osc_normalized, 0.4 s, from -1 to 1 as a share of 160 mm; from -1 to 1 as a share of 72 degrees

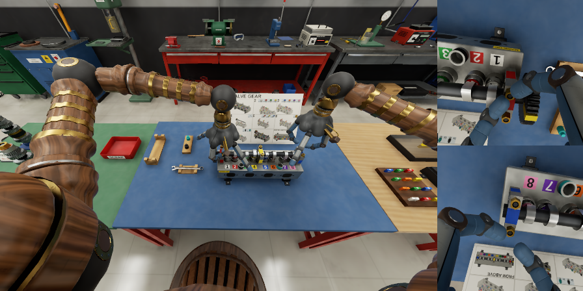R 628 -284 183, 0 0 -100, 45 89 0, 21, tips 0 -20 163, 145 0 158, 0 20 163, -146 0 158. L 522 71 164, 0 0 -100, -88 47 0, 10, tips 0 14 163, 144 0 159, 0 -15 163, -146 0 158. Base. Head 10 48. Camera 114 13 690, 65 12 -75, 18 -98 0

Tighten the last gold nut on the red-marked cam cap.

[-0.001, 0.002, 0.001, 0.000, 0.000, 0.000, 0.79, 0.000, 0.000, 0.000, 0.000, 0.000, 0.000, 0.000, 0.000, 0.000, 0.000, 0.000, 0.000, 0.022, -0.013, -0.002, 0.001, 0.001, -0.034, 1.00, 0.000, -0.098, -0.101, -0.044, 0.000, 0.037, -0.003, 0.150, -0.156, 0.039, 0.000, 0.035, 0.000, 0.000, 0.000, 0.000, 0.000]
